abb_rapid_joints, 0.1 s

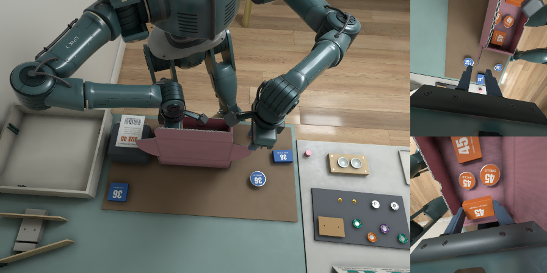R joints 102 52 -117 131 -95 73 14, 324 -187 92, -2 -1 -100, 90 -44 -1, 62. L joints 94 7 -79 72 -85 99 -50, 491 -25 238, -4 -7 -100, -90 44 1, 29. Torso joints 383. Base. Camera 732 -271 926, -39 18 -90, 38 92 2
T_ROB_R: MoveAbsJ [102.3,51.8,-116.6,131.5,-94.6,73.1,14.3], vmax, fine, tool0;
T_ROB_R: g_MoveTo 61.7;
T_ROB_L: MoveAbsJ [94.1,7.2,-79.3,72.0,-85.5,99.0,-50.1], vmax, fine, tool0;
T_ROB_L: g_MoveTo 29.4;
Set_torso [382.8];
Set_base [0.0,0.0,0.0];

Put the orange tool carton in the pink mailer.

T_ROB_R: MoveAbsJ [98.3,49.8,-120.4,129.1,-100.6,68.6,15.6], vmax, fine, tool0;
T_ROB_R: g_MoveTo 59.5;
T_ROB_L: MoveAbsJ [94.1,7.2,-79.4,72.1,-85.5,99.0,-50.1], vmax, fine, tool0;
